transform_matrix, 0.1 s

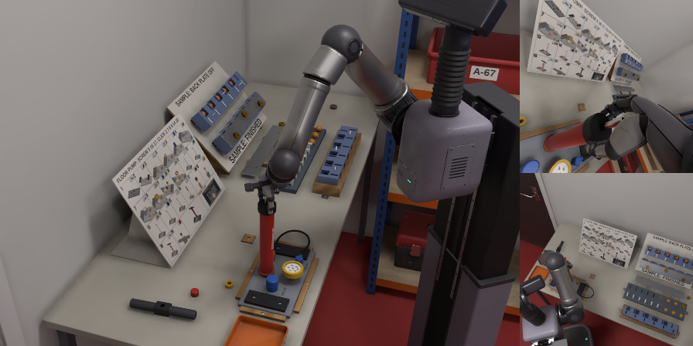R 429 -131 242, 0 0 -100, -4 -100 0, 45, tips 13 10 105, 21 68 105, 5 67 105, -9 36 46. Base. Camera 814 1074 1126, -25 -81 -53, -96 29 0
matrix: 0.999 -0.037 0.000 0.429 -0.037 -0.999 -0.004 -0.131 0.000 0.004 -1.000 0.242; gripper: 0.045; thumb: 0.013 0.010 0.105; index: 0.021 0.068 0.105; middle: 0.005 0.067 0.105; ring: -0.009 0.036 0.046
base: 0.000 0.000 0.000

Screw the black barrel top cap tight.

matrix: 0.907 0.422 0.001 0.430 0.422 -0.907 -0.002 -0.131 0.000 0.002 -1.000 0.242; gripper: 0.053; thumb: 0.013 0.007 0.105; index: 0.021 0.072 0.105; middle: 0.005 0.072 0.105; ring: -0.009 0.035 0.049
